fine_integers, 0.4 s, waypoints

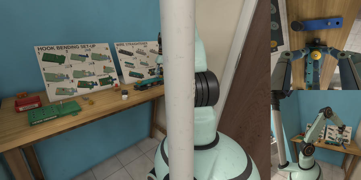R 316 -409 57, 1 -2 -100, -81 58 -2, 41, tips 0 -29 147, 25 14 147, -24 14 147. Base. Camera -162 439 364, 59 -70 -41, -76 -65 2
31628,-40863,5661,14371,-27904,290,4092,0,-2873,14660,2456,1428,14684,-2430,1439,14698,0,0,0

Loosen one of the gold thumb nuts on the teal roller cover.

31614,-40949,5602,14373,-27905,301,2936,0,-2373,14660,1956,1128,14685,-1930,1139,14698,-30,-16,0
